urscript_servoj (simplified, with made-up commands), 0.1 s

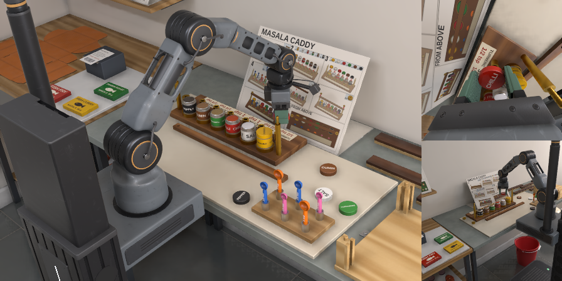R joints 7 36 92 0 52 44, 559 -64 117, 1 0 -100, -78 -63 -1, 47. Torso joints 504. Base. Camera -668 -1101 1096, 56 62 -55, 70 -71 -9
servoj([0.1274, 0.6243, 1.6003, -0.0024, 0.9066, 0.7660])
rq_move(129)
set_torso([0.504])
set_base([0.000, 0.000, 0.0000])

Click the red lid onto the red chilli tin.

servoj([0.0284, 0.5873, 1.6574, 0.0086, 0.8941, 0.8755])
rq_move(155)
set_base([0.000, 0.000, 0.0004])
